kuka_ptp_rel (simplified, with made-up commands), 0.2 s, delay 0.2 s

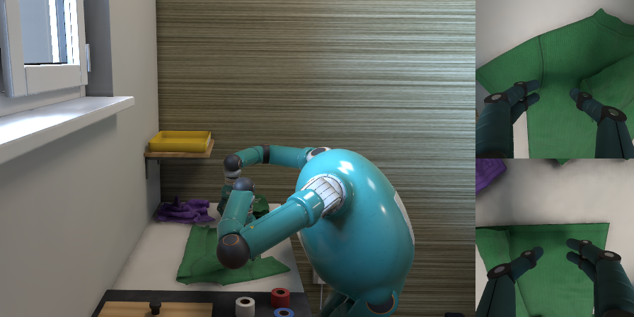R joints 95 62 -62 120 -92 94 67, 430 -147 62, 1 -2 -100, -98 -21 0, 35, tips 0 -26 145, 12 26 147, -12 26 146. L joints 68 61 -36 144 -95 110 102, 318 176 53, 0 -1 -100, 98 21 0, 46, tips 0 32 145, 12 -31 147, -12 -32 147. Torso joints 399. Base. Camera 38 1616 702, 20 -96 -21, -98 -21 1

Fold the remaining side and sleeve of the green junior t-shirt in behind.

R: PTP_REL {A1 -0.08, A2 0.41, A3 0.28, A4 0.50, A5 0.27, A6 -0.23, A7 0.12}
R: GRIP(35.2)
L: PTP_REL {A1 0.13, A2 -0.47, A3 0.79, A4 -0.01, A5 0.57, A6 0.83, A7 0.26}
L: GRIP(45.1)
